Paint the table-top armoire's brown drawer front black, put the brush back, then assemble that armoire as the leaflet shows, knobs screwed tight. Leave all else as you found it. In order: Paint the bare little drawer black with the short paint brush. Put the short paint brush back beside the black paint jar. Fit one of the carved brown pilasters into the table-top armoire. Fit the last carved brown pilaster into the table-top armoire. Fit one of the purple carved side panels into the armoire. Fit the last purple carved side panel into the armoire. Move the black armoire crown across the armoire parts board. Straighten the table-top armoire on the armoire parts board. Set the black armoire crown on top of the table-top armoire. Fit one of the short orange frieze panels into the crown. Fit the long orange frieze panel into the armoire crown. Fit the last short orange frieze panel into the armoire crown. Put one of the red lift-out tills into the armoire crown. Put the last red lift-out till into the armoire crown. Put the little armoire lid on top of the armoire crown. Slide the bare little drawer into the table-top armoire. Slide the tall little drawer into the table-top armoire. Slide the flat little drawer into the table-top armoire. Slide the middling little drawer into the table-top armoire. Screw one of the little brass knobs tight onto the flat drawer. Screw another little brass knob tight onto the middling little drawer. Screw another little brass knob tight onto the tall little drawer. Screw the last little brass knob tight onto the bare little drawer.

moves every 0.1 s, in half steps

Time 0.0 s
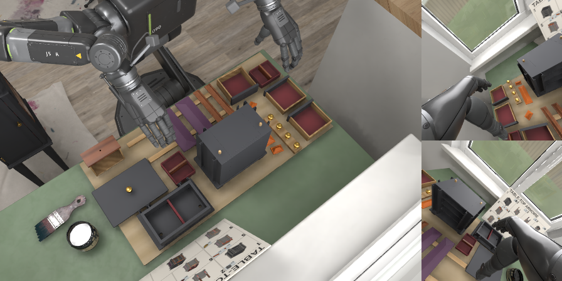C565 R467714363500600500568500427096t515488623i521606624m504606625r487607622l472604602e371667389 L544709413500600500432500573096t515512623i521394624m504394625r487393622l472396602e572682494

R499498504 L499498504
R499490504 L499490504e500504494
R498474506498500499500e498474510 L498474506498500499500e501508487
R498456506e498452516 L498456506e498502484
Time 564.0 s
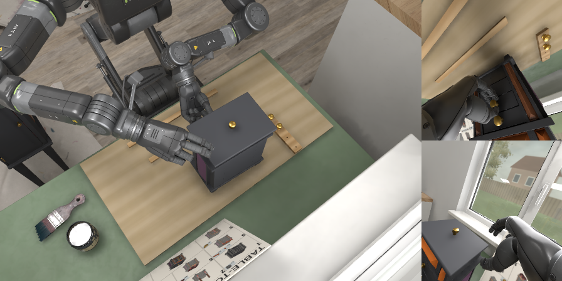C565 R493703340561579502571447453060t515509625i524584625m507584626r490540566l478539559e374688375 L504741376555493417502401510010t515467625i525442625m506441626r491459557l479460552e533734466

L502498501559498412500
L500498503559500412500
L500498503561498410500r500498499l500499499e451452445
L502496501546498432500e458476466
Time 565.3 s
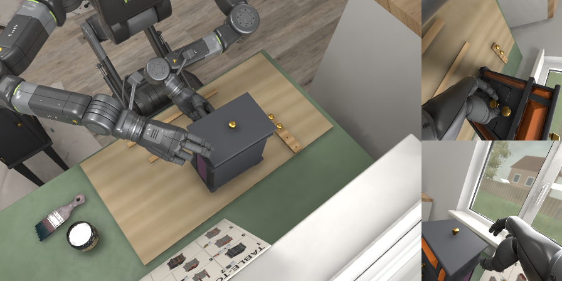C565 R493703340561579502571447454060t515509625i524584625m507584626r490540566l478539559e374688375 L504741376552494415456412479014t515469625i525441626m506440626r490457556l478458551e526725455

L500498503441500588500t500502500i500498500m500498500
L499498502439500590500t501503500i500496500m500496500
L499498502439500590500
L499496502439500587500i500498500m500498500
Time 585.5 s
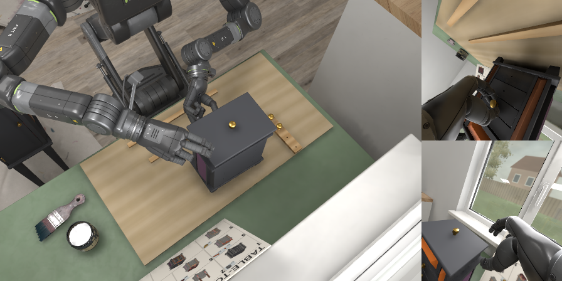C565 R493703340561579502571447454060t515509625i524584625m507584626r490540566l478539559e374688376 L504740376561499420572459556016t516469624i524439625m506438625r490457556l478458551e531752486

L496496502436502587500t501498500
L496496502439500587500e368584568
L498498503443500582500
L499502504462500554500
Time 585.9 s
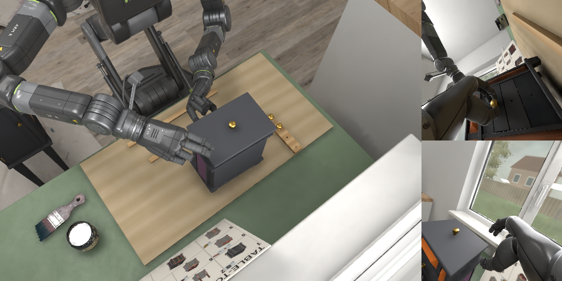C565 R493703341561579502571447454060t515509625i524584625m507584626r490540566l478539559e374688375 L504740376560503420576530558016t516469624i524438625m506438625r490457556l478458551e508768500

hold
hold
hold
hold
Lt499501500i500503500m500504500r500502510l501503509
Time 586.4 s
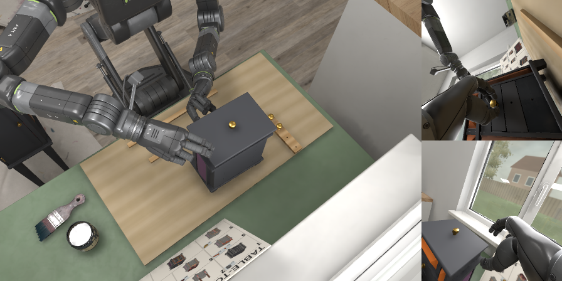C565 R493703340561579502571447454060t515509625i524584625m507584626r490540566l478539559e374688375 L504741376560503420575534557015t516469624i524438625m506438625r490457556l478458551e502770502

hold
Lt499501500i500504500m500504500
Li500504500m500499500
Li500504500
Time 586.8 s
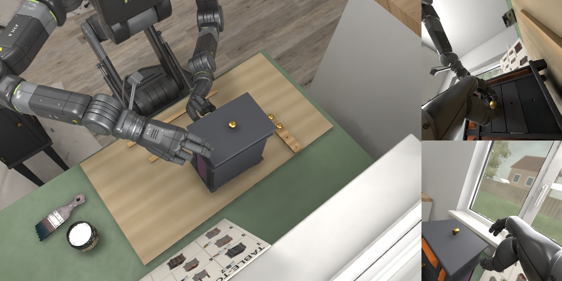C565 R493703340561579502571447453060t515509625i524584625m507584626r490540566l478539559e374688375 L504740376560503420575534557014t515470624i524442625m506441625r490459566l479462560e502770501

Lt500497499i499500499m500502499
Lt501490498i499502499m500506498r500500498l500499498
Lr500500497l501500497
L500496503512500481500t501492498m500504499
L499496502534500448500t500491497i499504498m500505498r500500497l501500497
